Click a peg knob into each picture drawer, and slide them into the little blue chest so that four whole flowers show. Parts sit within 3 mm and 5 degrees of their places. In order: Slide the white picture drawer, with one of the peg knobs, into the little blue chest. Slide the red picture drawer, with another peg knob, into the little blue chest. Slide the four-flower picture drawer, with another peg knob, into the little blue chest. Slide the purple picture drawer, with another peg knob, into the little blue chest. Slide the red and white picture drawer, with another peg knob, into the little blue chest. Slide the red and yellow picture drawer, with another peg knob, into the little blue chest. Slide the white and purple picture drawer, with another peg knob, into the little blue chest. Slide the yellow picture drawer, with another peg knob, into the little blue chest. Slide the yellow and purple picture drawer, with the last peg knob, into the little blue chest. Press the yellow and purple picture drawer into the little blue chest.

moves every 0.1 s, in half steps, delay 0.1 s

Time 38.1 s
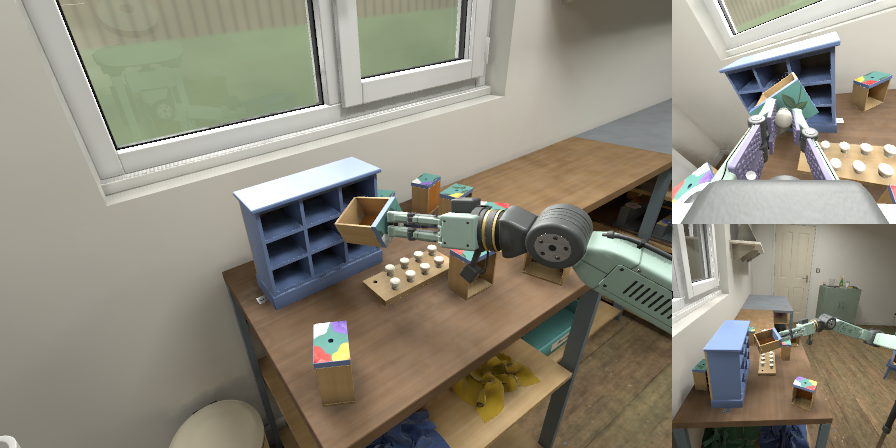C529 R522586397426518565567529569019e628606297

R501500515494526528500
R503500514494526528500
R503500514495524525500
R500500513496522522500
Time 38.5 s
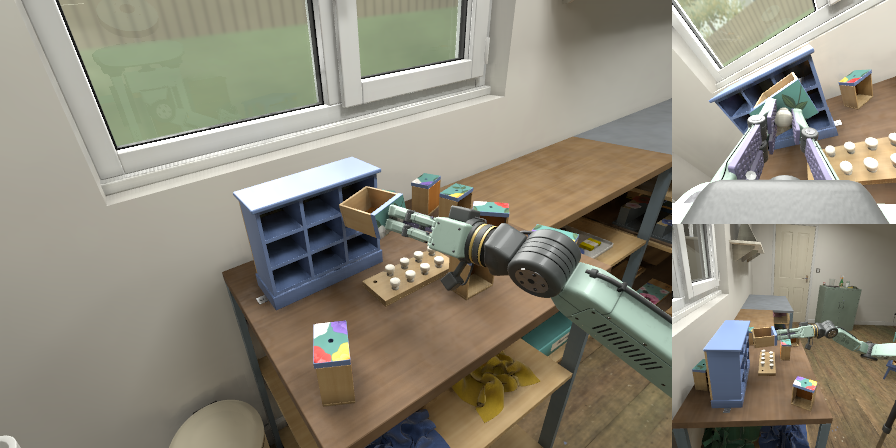C529 R523586400437506577571546554019e618626297

R499500512497520520500
R500500509497516515500
R501500506
hold
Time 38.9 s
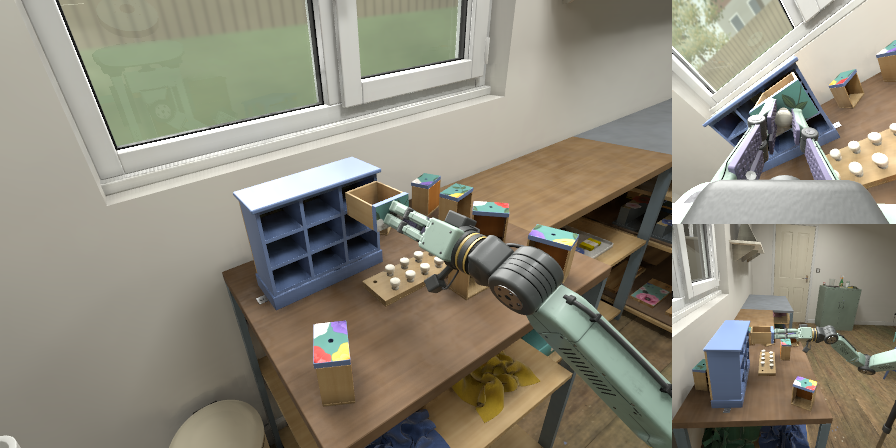C529 R523586402448501585570557543019e605639297

R500500500501500502500
hold
hold
R497500504502502499500
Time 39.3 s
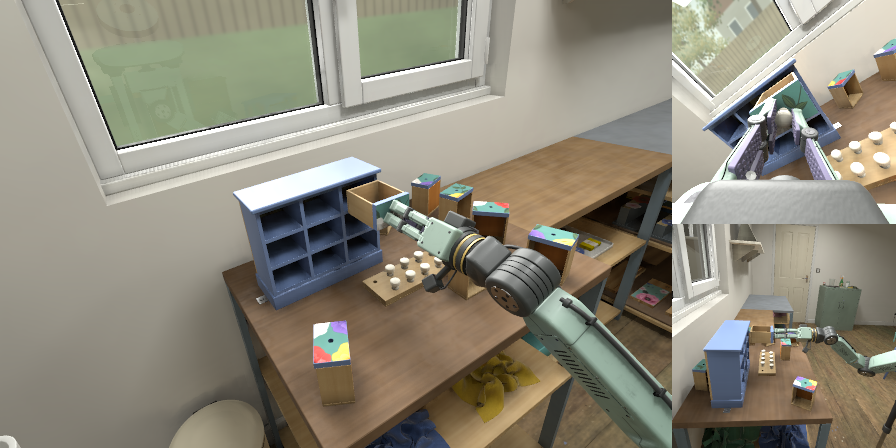C529 R523586402449500586570558542019e604640297

R494502506
R490502512501502502500
R490500515
R489500517
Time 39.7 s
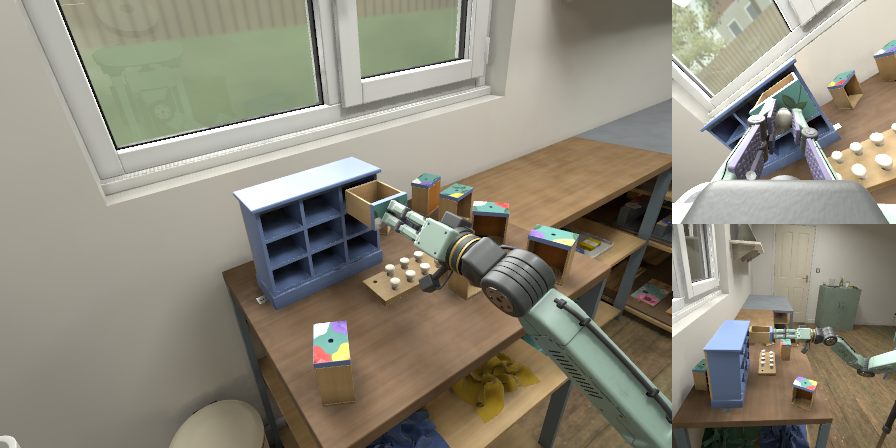C529 R522586404450499586570558541019e602641298

R491500516e500490513
Re503490510
hold
R500500500
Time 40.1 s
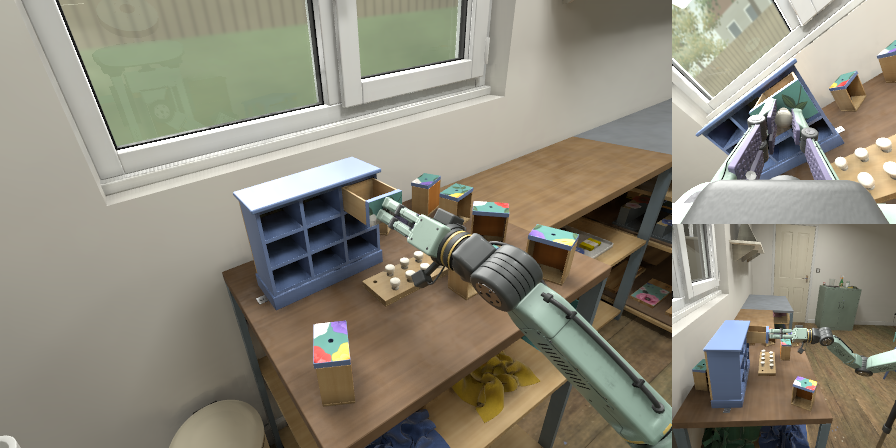C529 R520586407450499587570558541019e602640301

hold
R499500503
R491500516
R481500533
R470500550
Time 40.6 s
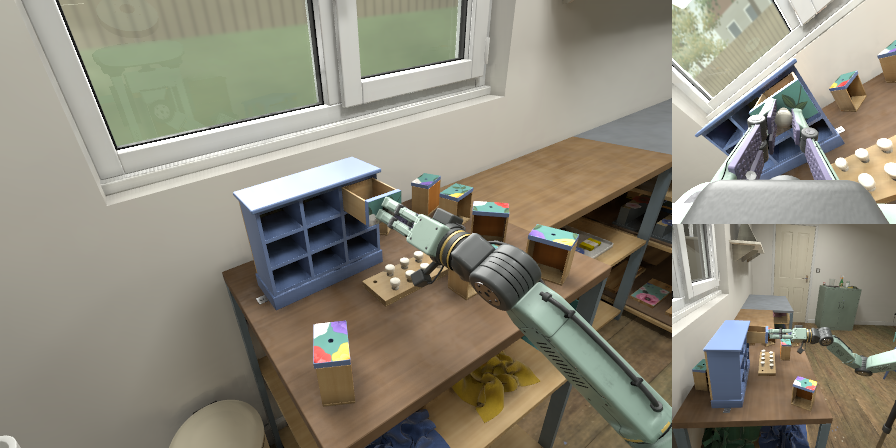C529 R519587408450499586570558541019e601639302

R465502557
R464502560
R467502554502500499500e476478540
R475502543e483480532
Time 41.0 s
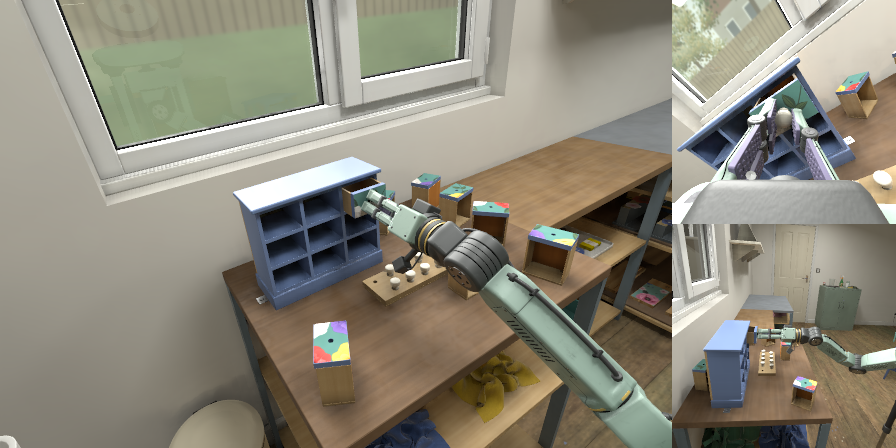C529 R512587419450499586570558541019e596636311

R480502531e485486524
R486500521
R491500516
hold
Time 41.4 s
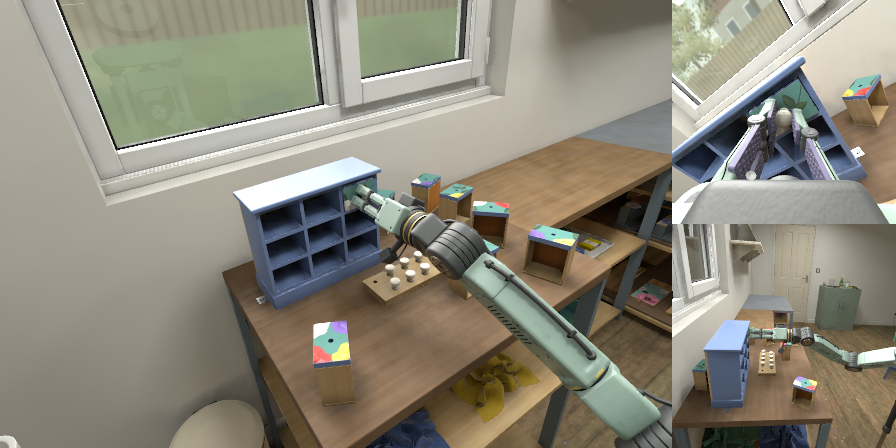C529 R508587426450499586570558542019e593632316

R498502505
hold
hold
R498502505500500500514
R498502505500500500511
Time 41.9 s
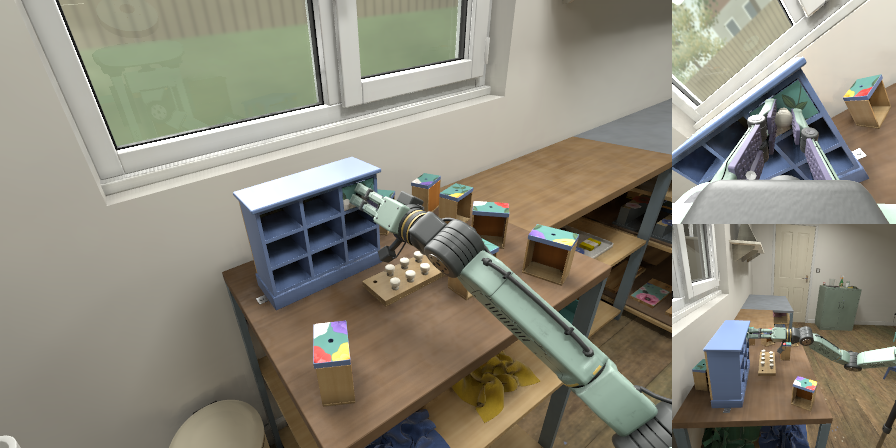C529 R508587427449499586570558542019e592632317

hold
hold
hold
hold
hold
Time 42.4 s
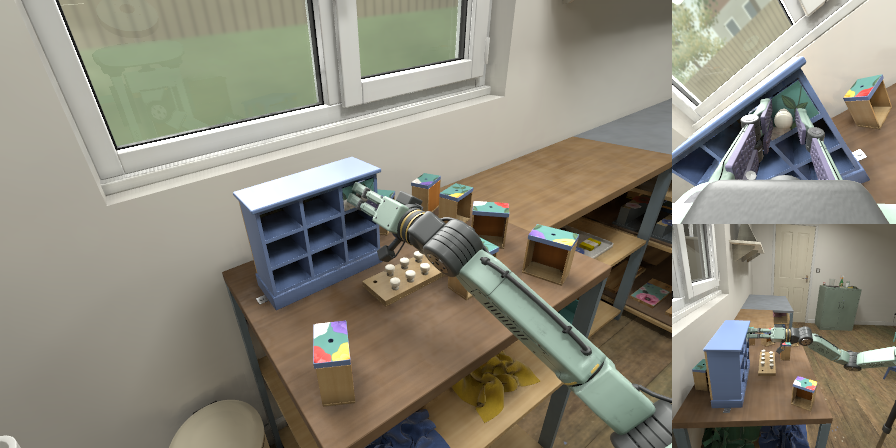C529 R508587428449499586570558542030e592632317

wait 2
R507500487
R514500475
R524500460
R527502454497500499500
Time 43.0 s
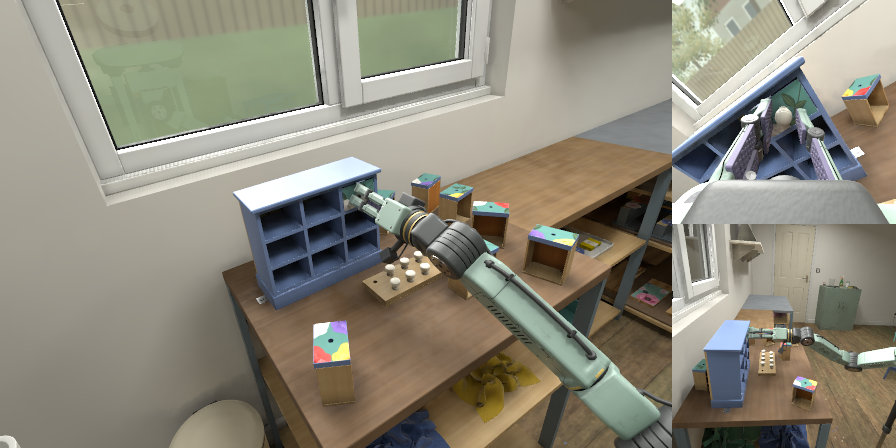C529 R509587425450499586570558542030e593633315

R528506455489502497500e526506472
R525510462481504494500e527488488
R523514472473506492500e529472503
R522518477467508488500e526458518
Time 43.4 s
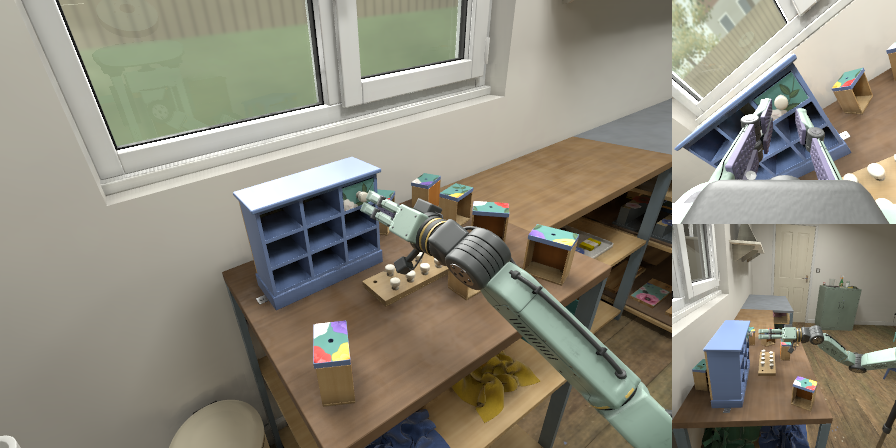C529 R515588416451505587572559537030e598635310

R520520482461508487500e522448529
R518524486461508487500e518444534
R516526492461508487500
R516526496461508487500
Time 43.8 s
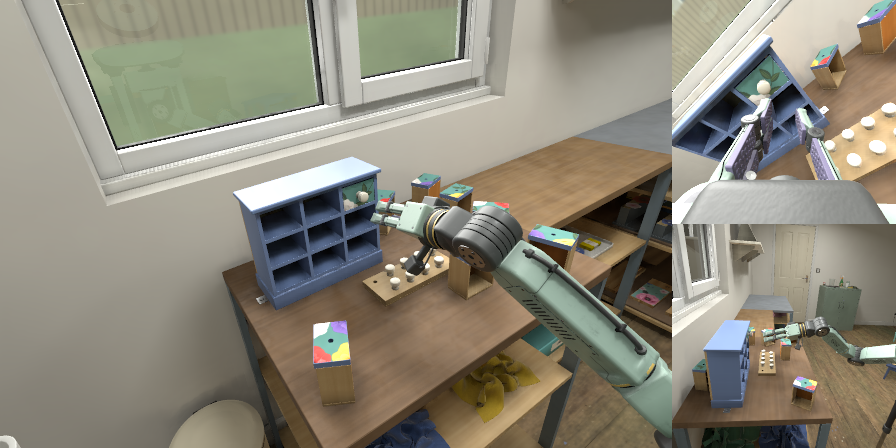C529 R519592412457531585578560518030e603626314

R514526497462508489500
R512528498461508487500
R513530500461508487500e492442536
R514530501461508487500
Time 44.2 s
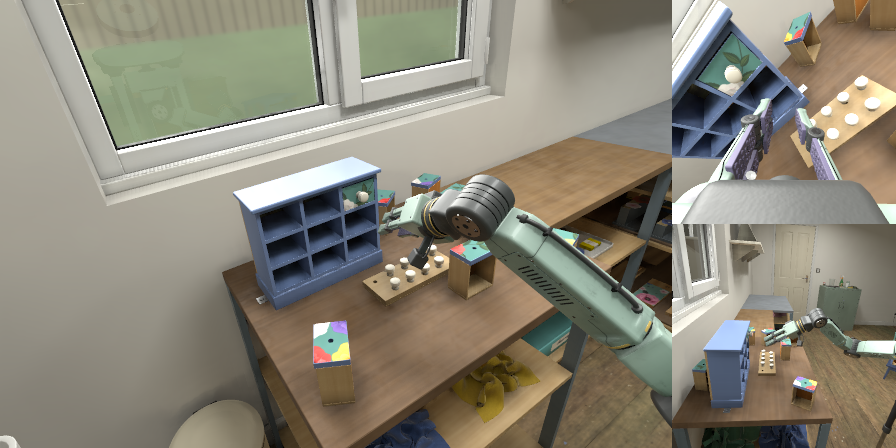C529 R522598411466556575584555497030e603615321

R513530502461508487500
R511530503462508489500
R511530503461508487500
R511528503463508486500
